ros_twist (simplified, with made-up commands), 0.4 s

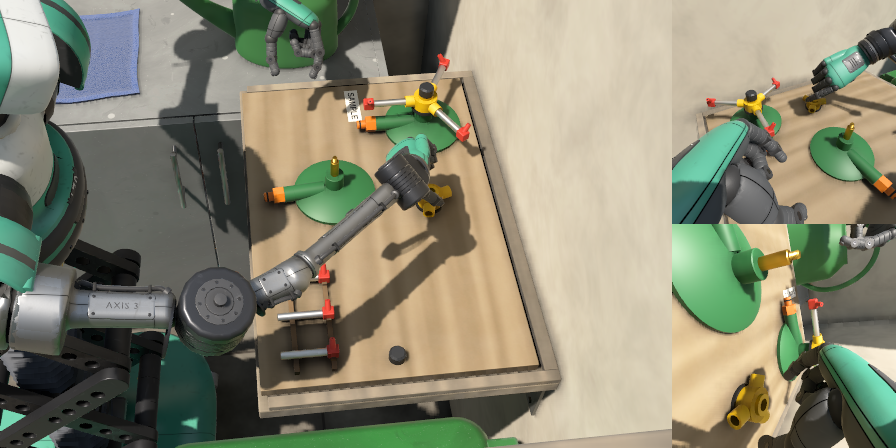R 648 122 79, 57 19 -80, -33 95 0, 45, tips 15 6 124, 15 89 125, 6 44 74, -10 40 66, -21 39 60. L 438 323 152, -9 -57 -81, -99 13 1, 32, tips 15 -14 124, 15 -79 125, 6 -44 75, -10 -40 66, -22 -39 60. Base. Camera 436 -788 1191, 4 60 -80, 100 -6 1

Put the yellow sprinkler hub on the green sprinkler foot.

right_twist: {linear: {x: 0.018, y: 0.008, z: -0.069}, angular: {x: 0.00, y: -0.01, z: 0.01}}
right_gripper: {position: 0.034}
right_thumb: {thumb_x: 0.000, thumb_y: 0.012, thumb_z: 0.000}
right_index: {index_x: 0.000, index_y: -0.016, index_z: 0.000}
right_middle: {middle_x: 0.000, middle_y: 0.000, middle_z: 0.000}
right_ring: {ring_x: 0.000, ring_y: 0.000, ring_z: 0.000}
right_little: {little_x: 0.000, little_y: 0.000, little_z: 0.000}
left_twist: {linear: {x: 0.000, y: 0.000, z: 0.000}, angular: {x: 0.00, y: 0.00, z: 0.00}}
left_gripper: {position: 0.032}
left_thumb: {thumb_x: 0.000, thumb_y: 0.000, thumb_z: 0.000}
left_index: {index_x: 0.000, index_y: 0.000, index_z: 0.000}
left_middle: {middle_x: 0.000, middle_y: 0.000, middle_z: 0.000}
left_ring: {ring_x: 0.000, ring_y: 0.000, ring_z: 0.000}
left_little: {little_x: 0.000, little_y: 0.000, little_z: 0.000}
cmd_vel: {linear: {x: 0.000, y: 0.000}, angular: {z: 0.000}}
